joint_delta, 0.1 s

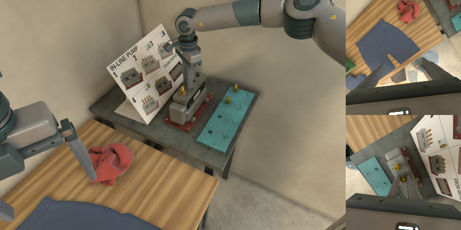R joints 103 6 -122 52 -60 75 134, 772 -70 168, 0 0 -100, 100 -9 0, 22. L joints -2 122 17 118 125 -87 33, 411 437 394, 0 0 -100, 0 -100 0, 128. Torso joints 742. Base. Camera 150 325 752, 62 -31 -72, -50 -87 -5

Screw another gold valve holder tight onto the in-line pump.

R500500499499501501509511 B500500500
